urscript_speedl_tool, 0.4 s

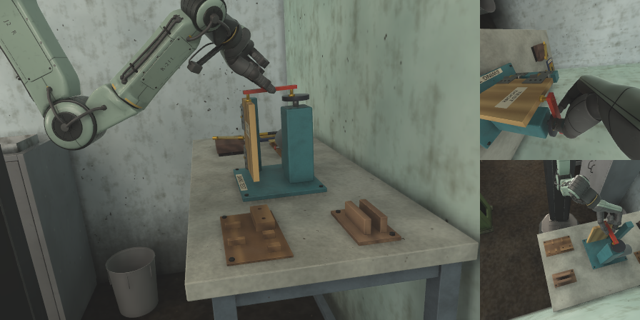R 62 71 884, 68 71 16, -16 -7 99, 5, tips 20 39 148, 21 73 150, 8 53 76, -13 51 68. Camera 339, -2 27 96, 100 8 0

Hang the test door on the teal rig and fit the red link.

speedl(in_tool([0.014, 0.001, 0.012, 0.00, 0.00, 0.00]), a=5)
rq_move(255)
set_thumb([0.000, 0.000, 0.000])
set_index([0.000, 0.000, 0.000])
set_middle([0.000, 0.000, 0.000])
set_ring([0.000, 0.000, 0.000])
